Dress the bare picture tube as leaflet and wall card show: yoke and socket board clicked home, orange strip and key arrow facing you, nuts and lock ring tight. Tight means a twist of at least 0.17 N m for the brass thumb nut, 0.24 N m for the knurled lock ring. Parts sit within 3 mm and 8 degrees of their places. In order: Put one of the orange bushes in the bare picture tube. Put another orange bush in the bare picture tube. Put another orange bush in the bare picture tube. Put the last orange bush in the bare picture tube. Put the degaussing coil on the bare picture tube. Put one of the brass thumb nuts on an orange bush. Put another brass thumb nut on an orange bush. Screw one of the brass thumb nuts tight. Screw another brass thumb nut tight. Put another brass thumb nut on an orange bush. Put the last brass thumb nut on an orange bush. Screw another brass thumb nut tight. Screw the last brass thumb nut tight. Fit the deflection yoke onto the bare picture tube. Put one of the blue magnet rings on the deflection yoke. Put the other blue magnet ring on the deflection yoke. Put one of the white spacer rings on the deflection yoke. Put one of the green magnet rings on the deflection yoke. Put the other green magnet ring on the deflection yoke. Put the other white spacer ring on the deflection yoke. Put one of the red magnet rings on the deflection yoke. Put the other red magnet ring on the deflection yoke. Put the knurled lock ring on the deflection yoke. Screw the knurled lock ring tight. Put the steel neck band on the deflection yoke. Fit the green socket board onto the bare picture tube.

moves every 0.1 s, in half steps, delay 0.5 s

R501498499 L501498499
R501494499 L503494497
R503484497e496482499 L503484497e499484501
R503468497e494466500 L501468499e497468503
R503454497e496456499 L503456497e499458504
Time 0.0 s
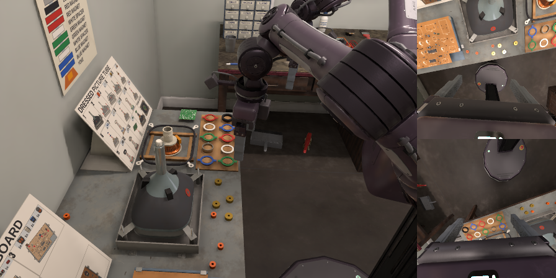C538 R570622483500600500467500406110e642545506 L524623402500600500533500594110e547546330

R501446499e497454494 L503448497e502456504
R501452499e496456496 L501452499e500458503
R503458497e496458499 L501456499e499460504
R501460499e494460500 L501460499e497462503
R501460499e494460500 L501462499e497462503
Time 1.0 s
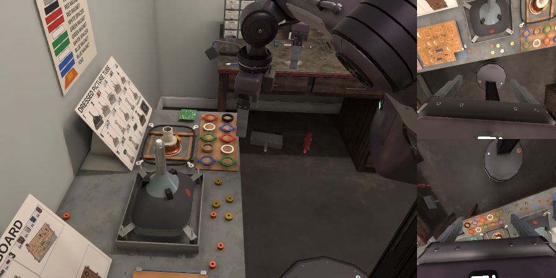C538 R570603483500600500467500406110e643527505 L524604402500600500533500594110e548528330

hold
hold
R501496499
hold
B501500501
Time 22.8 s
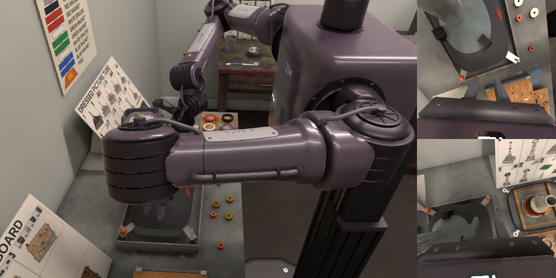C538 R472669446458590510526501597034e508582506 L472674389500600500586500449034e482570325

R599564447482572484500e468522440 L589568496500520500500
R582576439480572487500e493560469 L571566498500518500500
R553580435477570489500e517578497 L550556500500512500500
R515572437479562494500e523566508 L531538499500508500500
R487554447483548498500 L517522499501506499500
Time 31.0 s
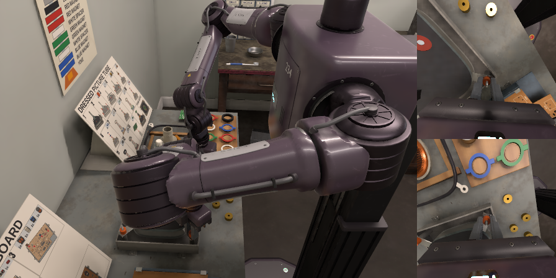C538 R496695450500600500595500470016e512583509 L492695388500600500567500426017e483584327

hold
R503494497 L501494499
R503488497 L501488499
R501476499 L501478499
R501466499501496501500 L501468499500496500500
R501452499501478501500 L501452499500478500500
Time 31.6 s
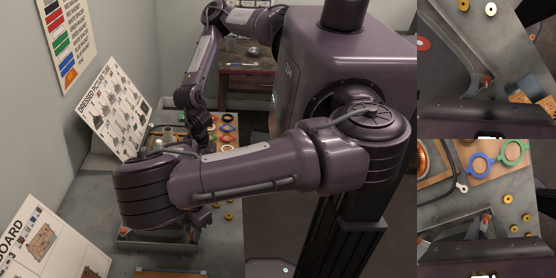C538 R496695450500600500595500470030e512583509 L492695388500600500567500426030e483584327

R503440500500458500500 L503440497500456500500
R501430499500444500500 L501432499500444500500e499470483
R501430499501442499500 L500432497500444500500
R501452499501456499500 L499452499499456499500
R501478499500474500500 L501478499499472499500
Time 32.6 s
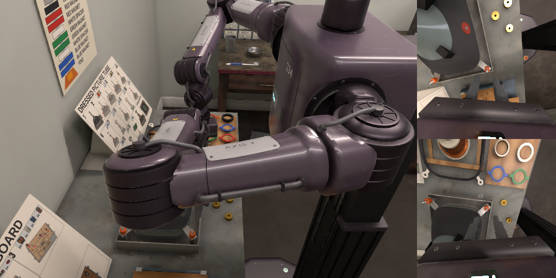C538 R496673450500600500598500518030e516573513 L492673388500600500594500467030e483575321

R501490499e494486497 L501490499e500492500
R501476499e494472497 L501476499e500478500
R503460497e499466499 L503460497e501466499
R504452498e500460500 L504452498e501458499
R504452498e499456499 L504452498e500456500
R501460499e497464497 L504462498e501462501
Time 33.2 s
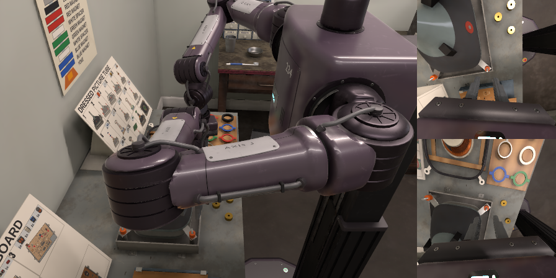C538 R496672450500600500598500521030e516572513 L492672388500600500595500469030e483574321

R501462499e497464497 L501462499e503462500
R501458499e497458497 L501458499e500460500
R501460499e497462497 L501462499e501462499
R501470499e494466497 L503470497e501468501
R501482499e493474496 L503482497e501478501
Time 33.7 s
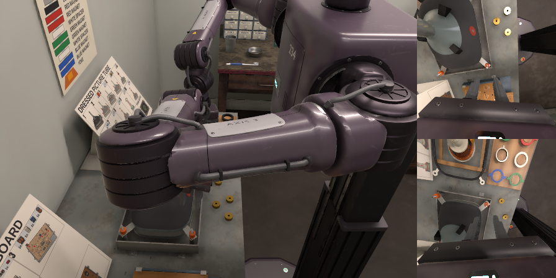C538 R496660450500600500598500521030e517561513 L492660388500600500595500469030e483563321

Le500492503
hold
L501498499
hold
hold
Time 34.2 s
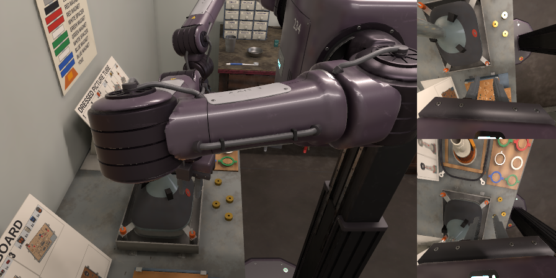C538 R496652450500600500598500521030e516551513 L492652388500600500595500469030e483554321

B500497500
B499489500
B498477501
B498466501
B498458501
B497452501
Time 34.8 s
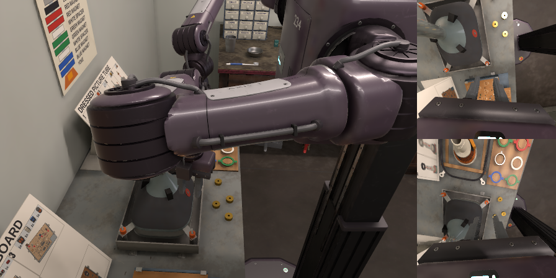C538 R496652450500600500598500521030e516551513 L492652388500600500595500469030e483554321

B496449501
B496448501
B497449501
B497453502
B497460501
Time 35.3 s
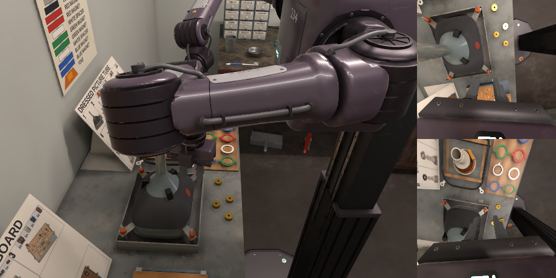C538 R496652466500600500598500522030e517551533 L493652404500600500595500470030e484554341

B498468501
B499478501
B499489500
hold
hold
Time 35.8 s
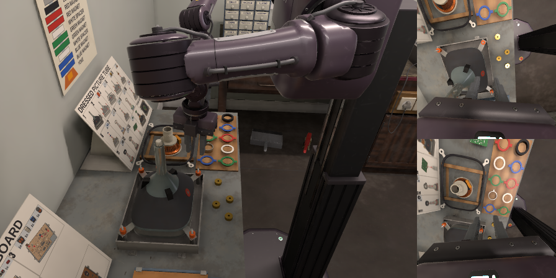C538 R498652494500600500598500522030e518551559 L494652432500600500595500470030e486554366

hold
R503500503
hold
hold
hold
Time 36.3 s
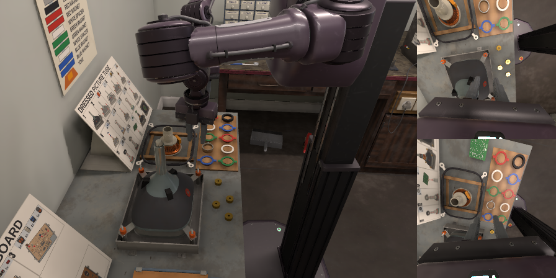C538 R498652501500600500597500522030e517551565 L495652439500600500595500470030e486554372

hold
R500500497 L503500497
R492506503500498500500 L502510507501492499500
R479516513501496501500 L498526520503484500500
R461530527504492501500 L494550538506470500500
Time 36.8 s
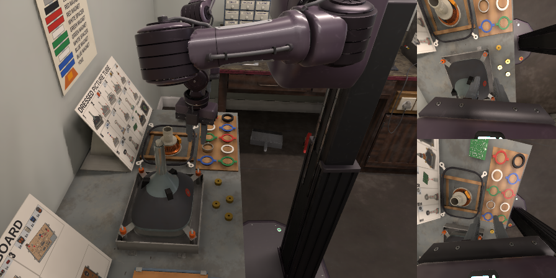C538 R498652502500600500598500522030e518551565 L495652440500600500595500470030e486554373

R442544536504488501500 L492572553507456498500
R426554543504486501500 L489588561508450500500
R419562548504484501500 L488596568509444503500
R418564549506482503500e465514473 L488600568509442503500e522576559
R417564551504482504500e461516469 L488600565509442503500e529574557
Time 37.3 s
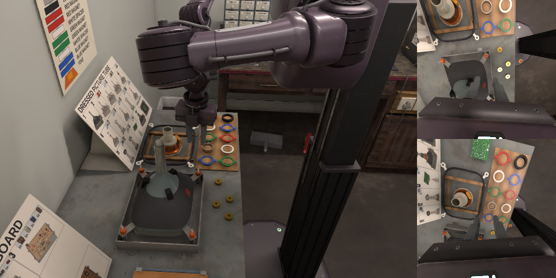C538 R494654504500600501597500525030e517552565 L494656443500600501598500479030e486559376

R418564549504484504500 L491588557509448505500e533568550
R421566549504484504500 L494574544507458504500e533556544
R419566548504484504500 L497552530506470503500
R421564546504484504500e469556451 L498532517504482504500
R433558539504486504500 L499512507503492503500
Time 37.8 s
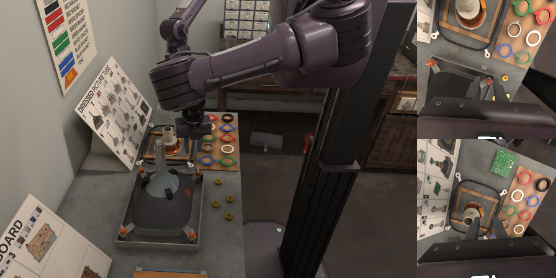C538 R473671517498600505592499539030e510557559 L490682461498600508595500530030e491580391

R449548531504488504500 L500502500
R464532521503492503500
R479520511503496503500
R493508504
hold
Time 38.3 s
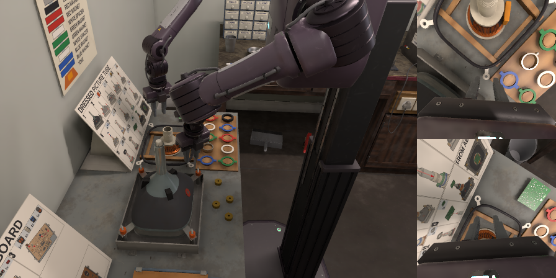C538 R450691531495600509585500553030e500569546 L488698471492599511582500557030e497590398

hold
hold
R503496497500500500500
hold
R501496499
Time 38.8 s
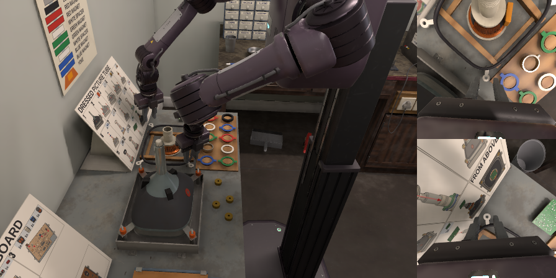C538 R443698536493599510582500557030e498574541 L488698471492599512582500557030e497590398

R501496499
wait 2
R506506497 L503506497
R507514496 L503516497
R504518496 L503524497
R501516499 L503528497
R504520498 L501528499
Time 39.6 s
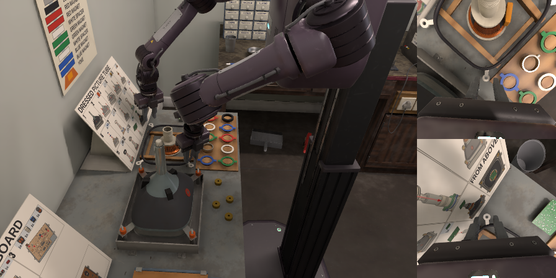C538 R443697536493599510582500557030e498573541 L488698471492599512582500557030e497590398

R501522499 L501524499
R501518499 L501512499
R501512499
R504506498 L503498497
hold
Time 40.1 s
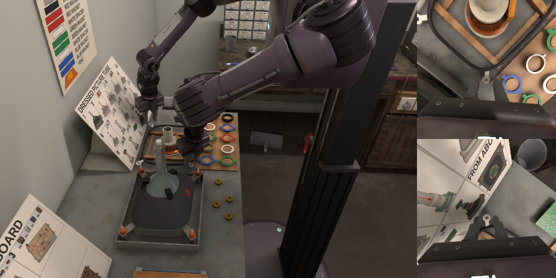C538 R443702535493599510582500557030e498576538 L488703471492599512582500557030e499593400

hold
R501498499500500500483 L501498499500500500484
L501498499
hold
hold
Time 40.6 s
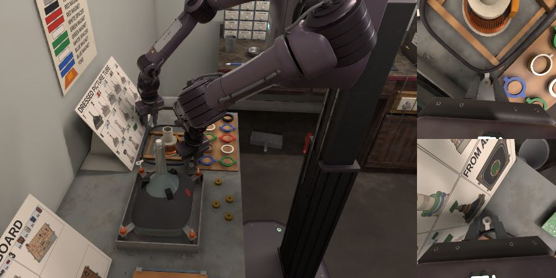C538 R443706535493599510582500557030e498581535 L489706471492599512582500557030e500594401

hold
hold
L501498499500500500493
R501496499500500500493
hold
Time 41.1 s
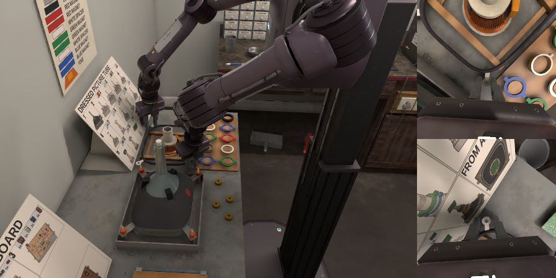C538 R443706535493599510582500557022e498581535 L488706471492599512582500557019e500594401

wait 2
R504488498 L503488497
R504474498 L503476497
R504454498 L501456499e483478489
R504434496 L503436494e475468482
R507414490 L505416489e474462470
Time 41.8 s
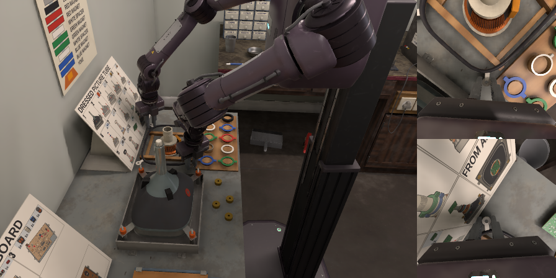C538 R443706535493599510582500557019e498581535 L488706471492599511582500557019e500594401

R509402481 L509404481e473460461
R513398468 L512400470e474458454
R514398459 L514400459e477456448
R514402450 L514402450e481456444
R514406444 L514406444e487456441
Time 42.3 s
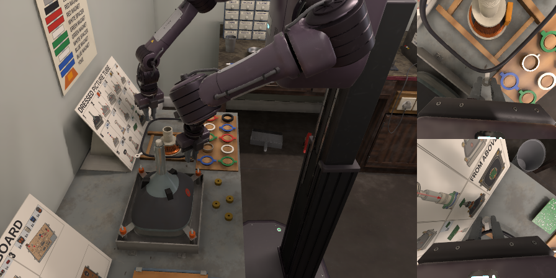C538 R443692534493599510582500557019e499569544 L489692470492599511582500557019e495588396

R512410440 L512410440e490450441
R509412435 L509414435e490432441
R509414432 L508416433e491414442
R509414429 L508416430e499406439
R509418426 L508418428e511404433
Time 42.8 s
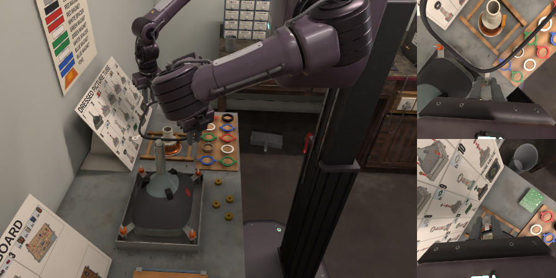C538 R446665523493599511582500557019e502555552 L492665459492599512582500557019e489575380

R507422422e470448456 L507422425e526418426
R506438412e463436438 L506438415e545448411
R502456401e461446422 L501458402e558470398
R501482394e459468412 L498482394e573488393
R498504394e459494409 L497504393e586504400
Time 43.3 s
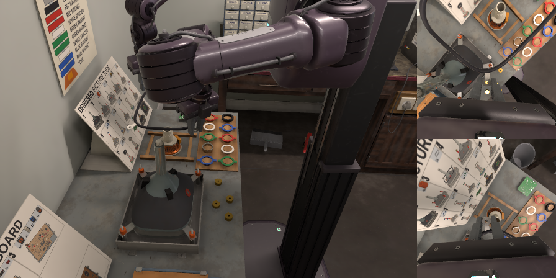C538 R448641505493599510582500557019e499545548 L493642440492599512582500557019e489552363

R498528400 L497530401500498500500e585520415
R498550408 L497552410e581528431
R499568422 L498566424e572536447
R499578434 L496578434e557534466
R501590446499498501500 L498590446
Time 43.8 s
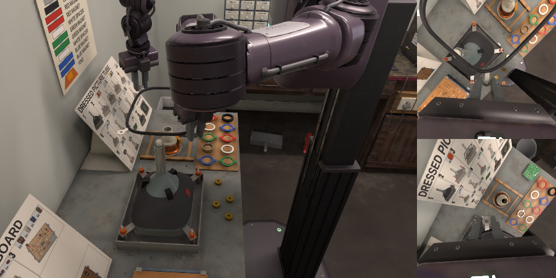C538 R448633478493599511582500557019e489534528 L493633413492599512582500557019e506545335

R501596458 L499594458
R501602473 L501598473
R501600487 L500596486
R503588497 L501584496e476530516
R503570503 L501568501
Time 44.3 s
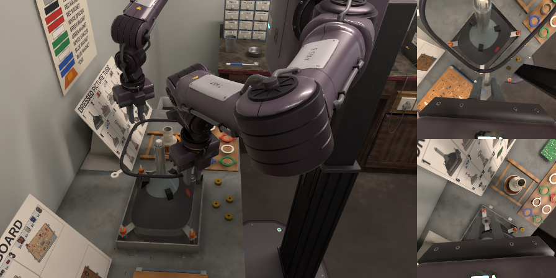C538 R447652457493599511582499557019e482547506 L492653392492599512582500557019e525554322

R503548506 L502544504
R504528504 L503524503
R504512504 L503508503
hold
L500498503
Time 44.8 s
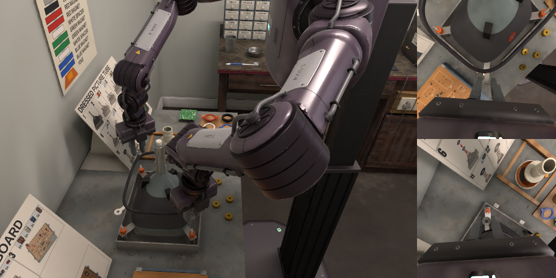C538 R446677452493599511582500557019e484564496 L492678388492599512582500557019e522563325

hold
hold
hold
hold
hold
hold
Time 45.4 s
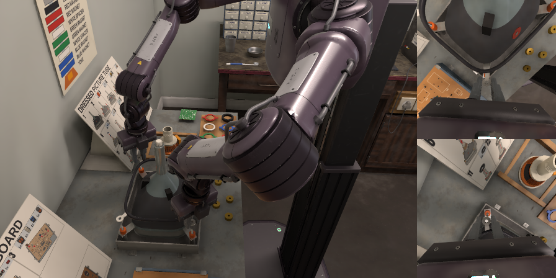C538 R446681452493599511582500557019e484567494 L492682388492599511582500557019e521565326

R504506507 L503504506
R506514508 L502512507
R504518507 L500514506
R503520506 L500516503
R504524504 L502520504
R504528504 L502524504
R504530504 L500526503
R504530504 L500524503
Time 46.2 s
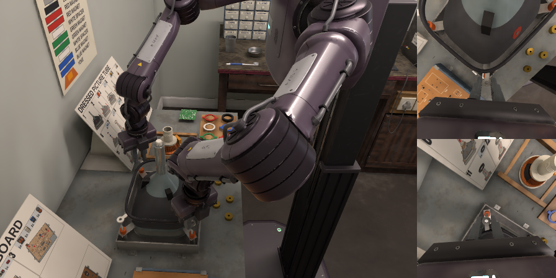C538 R447683452493599511582500557019e485568494 L492683388492599511582500557019e520566326

R504522504 L500518503
R504514504500498500515 L500512503501500501515
R504508504 L502504504
hold
hold
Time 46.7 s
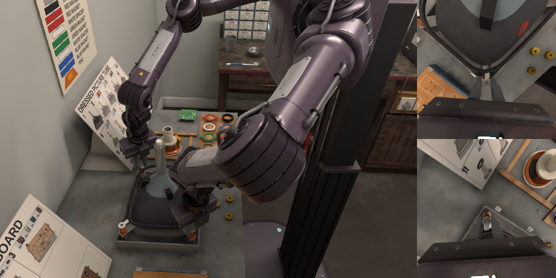C538 R447691452493599510582500557019e487574490 L492691388492599511582500557019e518570329

hold
hold
hold
hold
R502498504
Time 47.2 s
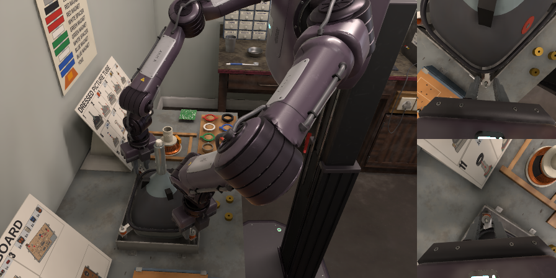C538 R447694452493599511582499558034e488576489 L492693388492599512582500557034e518571330

L501500501
hold
hold
hold
R503498506
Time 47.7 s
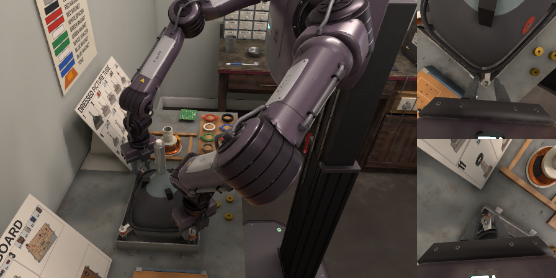C538 R447694453493599510582500558034e488576489 L492693388492599512582500557034e518571329

R503500508 L502498504
hold
hold
hold
R501488501 L503492500
R501478501 L503486500e496488499
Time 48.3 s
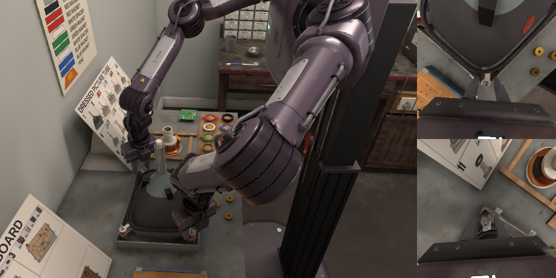C538 R447694453493599511582500558034e488576490 L492693389492599512582500557034e518572330

R503470503 L501478501
R504466501 L503466506499496499506
R502464504 L508452515497482497500
R503466503 L515446531496468496500
R503470503 L532476563494454495500
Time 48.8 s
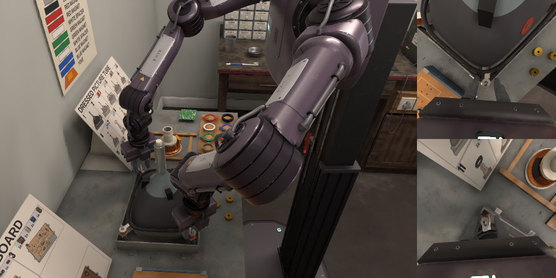C538 R447693453493599511582500558034e487576491 L492692388492599512582500557034e518571329

R503476503 L545512592493442493500e443554567
L553544607494436492500e439578591
R503496503 L550558607494436492500
L548560595495440490500
R501496501 L544550579498448493500
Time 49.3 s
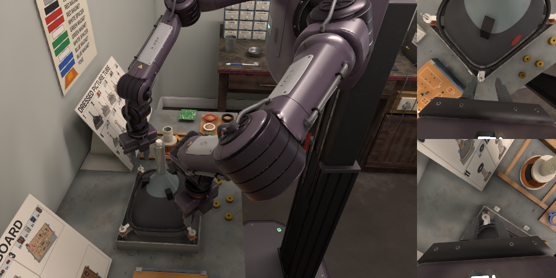C538 R447683453493599511582500558034e485568495 L496682396492599508566499575040e516570330

L533536556500462494500
R503498500 L520520535500478497500
L509508517501490499500
hold
hold
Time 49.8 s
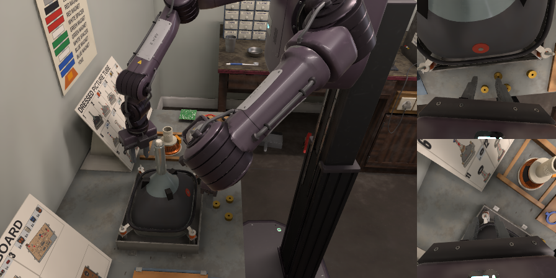C538 R447682454493599510582500558034e484567496 L509697422499600500516500599040e508592355

hold
hold
L500508500
L499516499e496500510
L500520500
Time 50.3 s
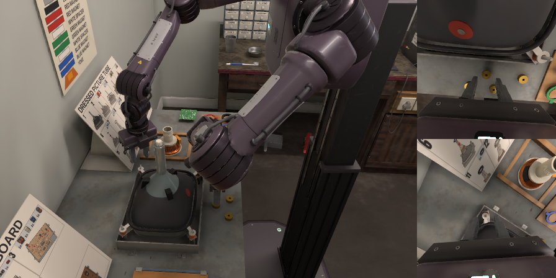C538 R447682454493599510582500558034e484567496 L511699427500600500505500600040e509596359

L501520501
L501522501
L501522501
L503518500
L503514500
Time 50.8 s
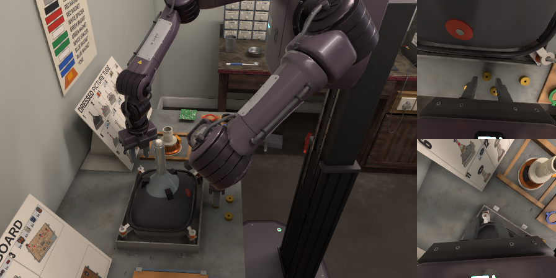C538 R447682454493599510582500558034e484567496 L511702427500600501505499600040e508596360

L501508501
hold
hold
L503498500500500500476
hold
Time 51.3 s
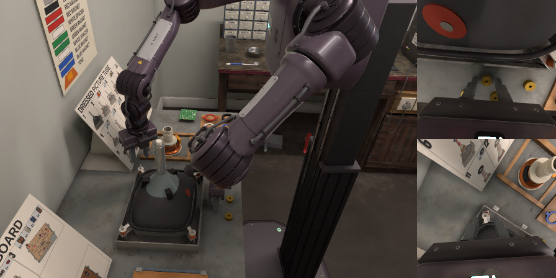C538 R447682454493599510582500558034e484567496 L511708427500600500505499600040e509599361

hold
hold
hold
hold
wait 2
L501500501499500501490
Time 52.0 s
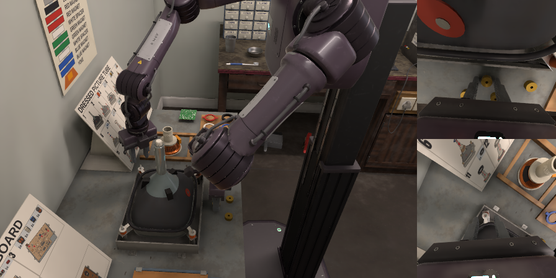C538 R447682454493599510582500558034e484567496 L511708427500600501505499600025e510599361

R504498501500500500506 L501498501
R518496501500492500500 L501488501
R537492499499480499500 L501474499
R569488496497464497500 L511452488e494478475
R599488491497448497500e497488541 L520432475e496470461
R620492486497436497500 L514416459e500458442
R630496482498432496500 L498406443e502446433
